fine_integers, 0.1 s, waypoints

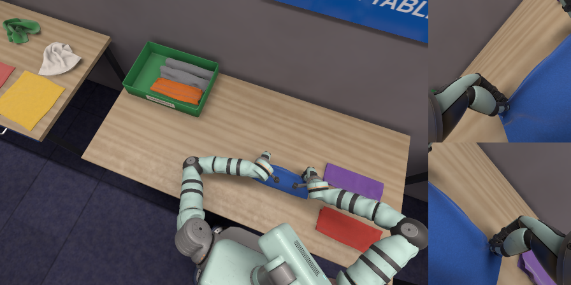R 534 -118 23, -4 0 -100, 100 3 -4, 0, tips 14 32 105, 22 39 105, 5 40 106. L 525 84 22, -3 0 -100, -100 -2 3, 0, tips 13 -30 105, 17 -39 104, 5 -39 106. Base. Camera 159 182 1122, 31 13 -94, 39 -92 0
53357,-11751,2327,-21741,-22354,427,0,1381,3199,10498,2178,3905,10457,509,3966,10602,52484,8447,2229,22309,-21792,-345,0,1277,-2954,10485,1714,-3915,10439,477,-3852,10563,0,0,0

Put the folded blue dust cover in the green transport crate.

52749,-11508,4758,-21814,-22394,218,0,1453,5028,9802,1683,3112,10110,451,3285,10261,51814,8656,4654,22331,-21829,-289,0,1476,-4858,9773,1621,-2857,9961,427,-3222,10221,-9,-65,-1
